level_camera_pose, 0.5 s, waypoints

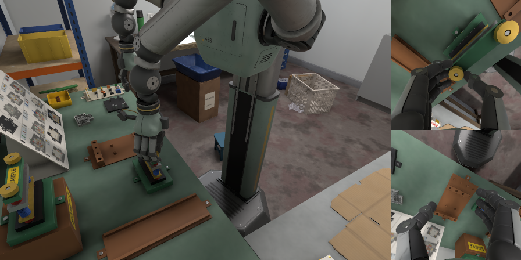R -222 391 810, 4 100 -2, 88 -4 -47, 79, tips 0 -49 145, 23 47 147, 0 48 147, -23 47 147. L -122 463 529, 0 100 -4, 34 4 94, 27, tips 0 23 145, 23 -15 146, 0 -22 147, -23 -15 146. Base. Camera 600, 0 58 81, 100 0 0
R445598453504600498588496453079t500500500i500500500m500500500r500500500 L470616382500600496534504594027t500500500i500500500m500500500r500500500 B500500500

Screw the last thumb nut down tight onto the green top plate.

R445598452504600498588496453080 L469615382504600497427505569036t500504499i500491501m500495500r500490501
